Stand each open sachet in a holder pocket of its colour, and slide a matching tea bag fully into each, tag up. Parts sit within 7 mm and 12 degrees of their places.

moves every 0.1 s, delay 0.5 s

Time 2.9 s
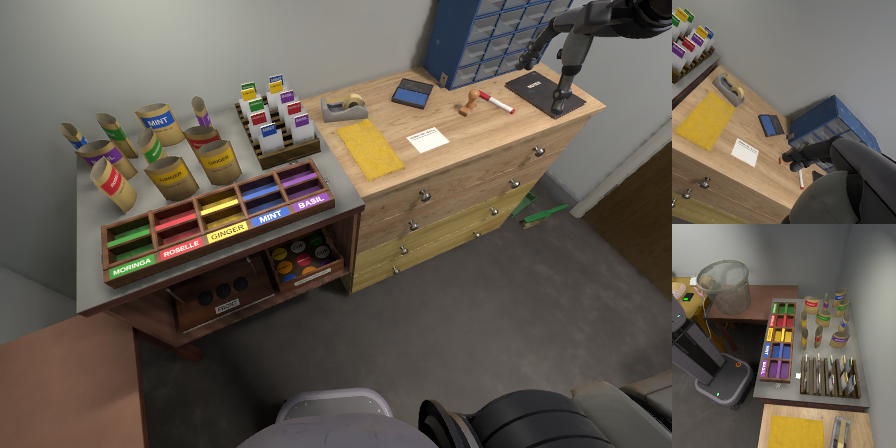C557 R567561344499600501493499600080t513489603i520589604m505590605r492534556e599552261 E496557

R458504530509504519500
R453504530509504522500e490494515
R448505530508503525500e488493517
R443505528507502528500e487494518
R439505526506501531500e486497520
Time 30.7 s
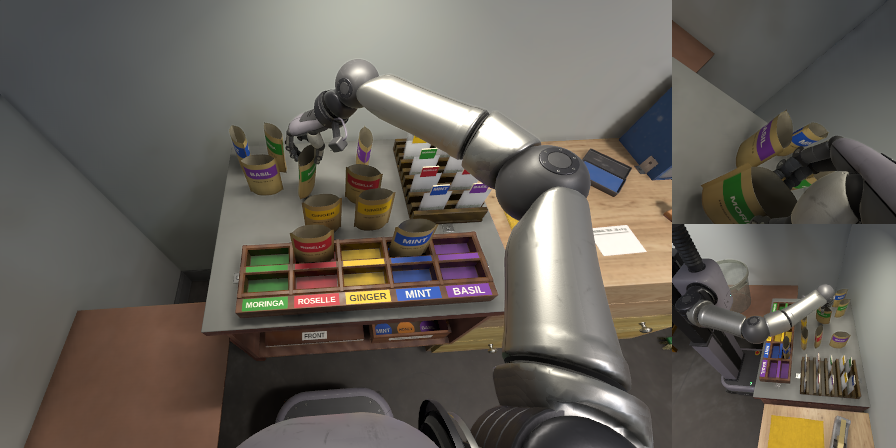C557 R482612363500600500406500534028t513517604i520558606m506558606r492534554e556568304 E496557

R481489443498536498500e495460485
R482497444497537498500e486463488
R482500446497537499500
R482501445497537499500
R482502444498537499500
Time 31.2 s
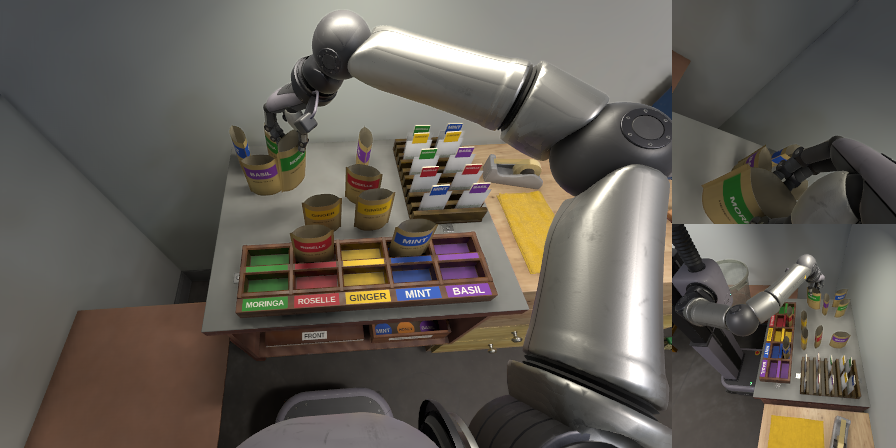C557 R477590346502600500417502555028t513516605i520557605m505556606r492535551e561551299 E496557

R482508441498536499500e456472490
R482517442498534500500e453480492
R487534457498524500500e459494500
R493546477e469506506
R498547493499505500500
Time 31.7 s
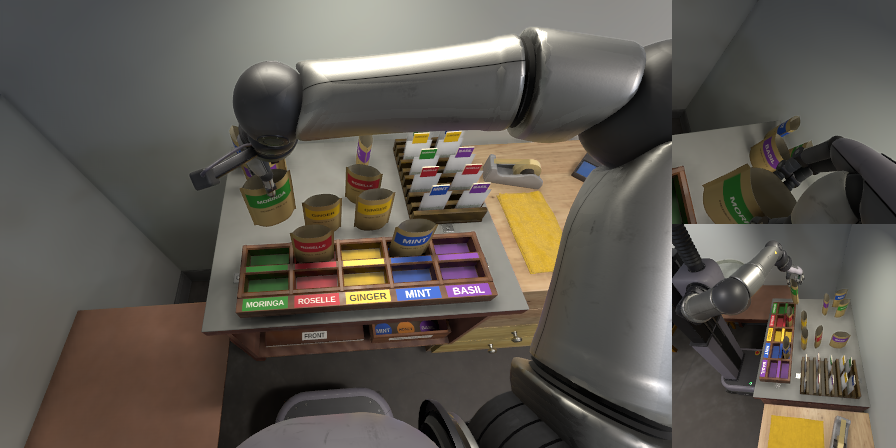C557 R470589322503600494457506590028t513516605i520557605m505556606r492535551e555535294 E496557

R499538499
R499522500
R499510499
hold
hold
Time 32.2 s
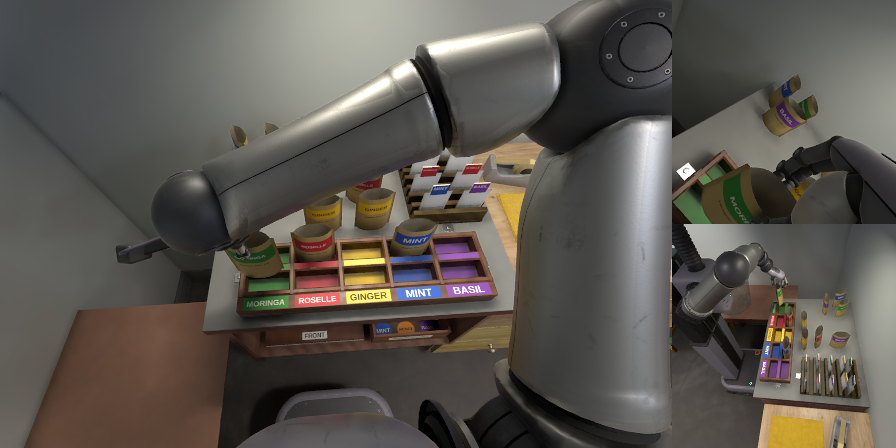C557 R465600304501600492493508599028t513516605i520557605m505556606r492535551e538528292 E496557

hold
hold
hold
R500500500
hold
Rt499508499m500497499r500500499
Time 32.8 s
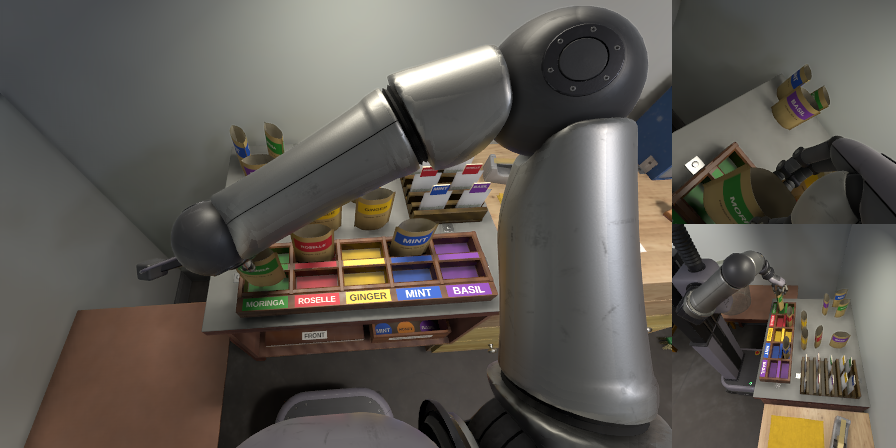C557 R464608304501600491493509599028t513516605i520557605m505556606r492535551e534531294 E496557

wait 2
R500505500500498500500
R500511500500497500500
R500522501500497500500
R499528502e492514509
R499527501
R499520501t502508499m500496499
hold
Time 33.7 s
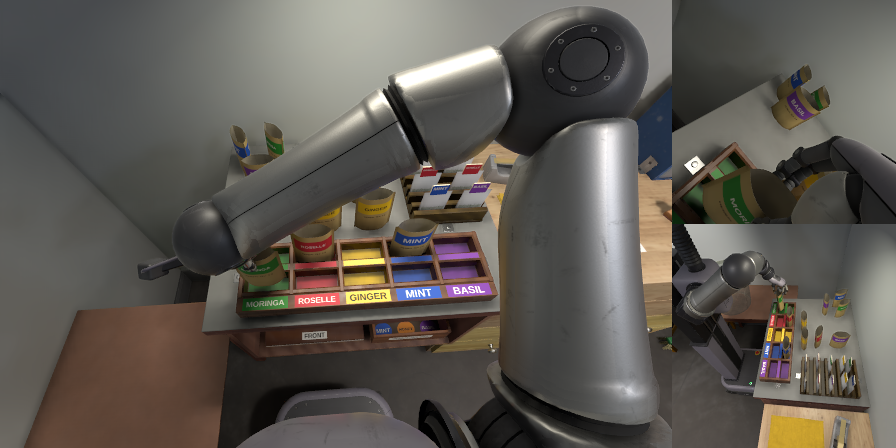C557 R465609304501600491493509599028t512516605i520557605m506557606r492535550e534531294 E496557

R500504499
hold
R500500499
hold
Rt500506499i500498500m500497499
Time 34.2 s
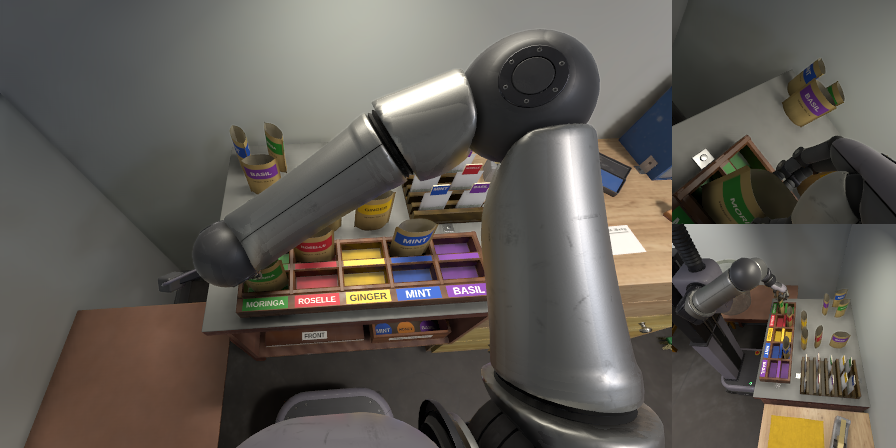C557 R465619305501600491490509599028t512516605i520557605m506557606r492535550e532536297 E496557

Rt500502500i500499500m500499500
Rt500499500i500501500m500501500
Rt500498500i500502500m500502500
Rt500497500i500504500m500504500
Rt500496500i500505500m500505500
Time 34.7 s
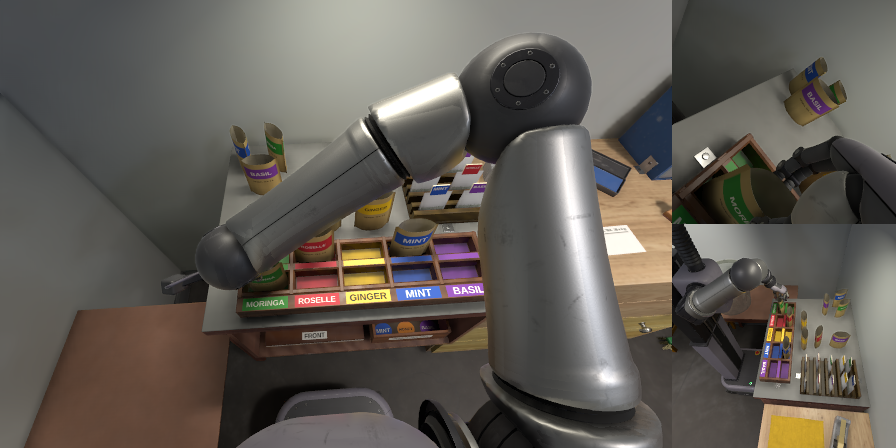C557 R465620305501600491490509599028t513516605i520557605m506557606r492535550e531536297 E496557

Rt500490500i500512500m500513500r500499503
Rt500494500r500499504
Rm499508499r500499504
Rt500500499r500500503
hold
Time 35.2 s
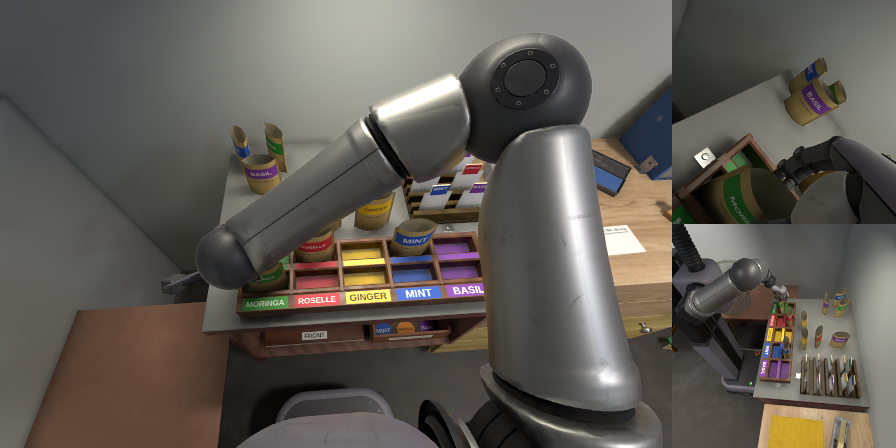C557 R465620305501600491490509599032t512514605i520559606m506559606r492535550e531536297 E496557

Rt500501500
R500496500r500500501
R500487499
R499476502
R497471518501500501500
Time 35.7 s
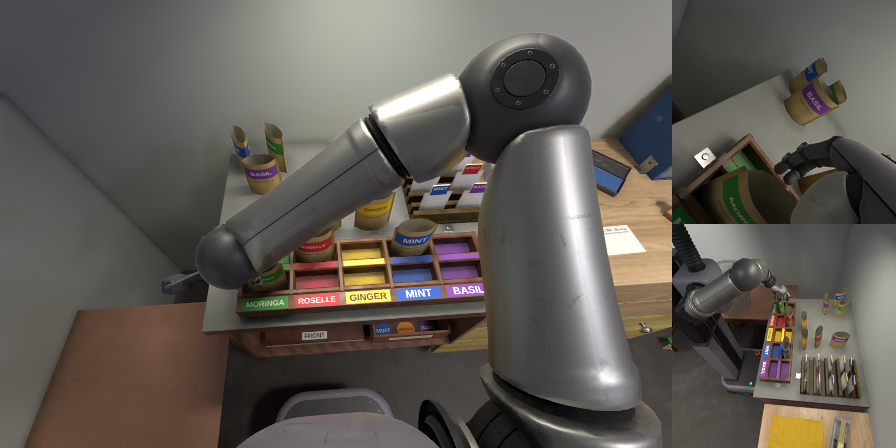C557 R465620305501600491490509599051t512507604i520571606m505571605r492534555e531536297 E496557

R494471537501500503500e515499500
R492480558502501505500e514509506
R491490570502501506500e509517510
R491497577503502507500e503521512
R490499579503501507500e498524513
R490500579504501508500e493526513
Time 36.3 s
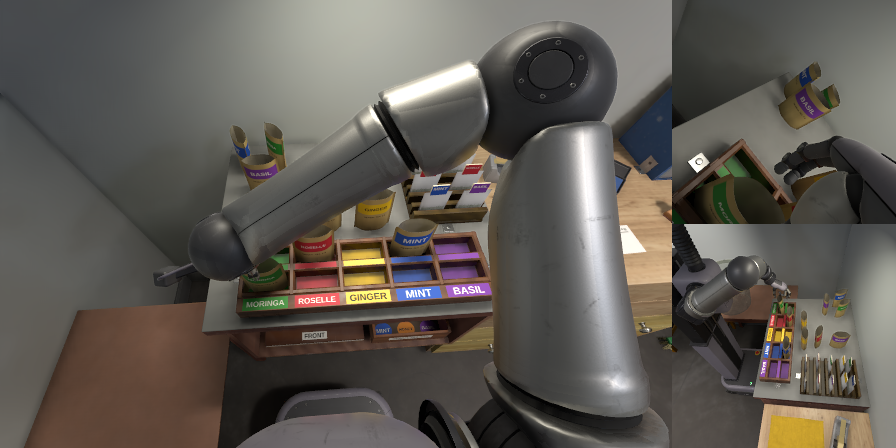C557 R464614306501600492490508599050t512508605i520571606m505571605r492534556e533533296 E496557

R490501578504501507500e488528512
R491504573504501507500e483529511
R491509564503501505500e479532510
R493516544
R495520524
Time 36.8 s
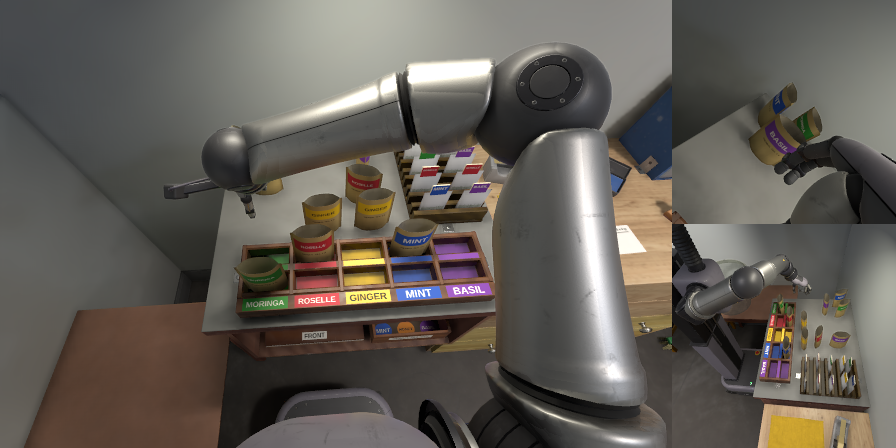C557 R460608335492600494491505599050t512508605i520571606m505571605r492534556e537540299 E496557

R497516509501500501500
hold
hold
hold
hold
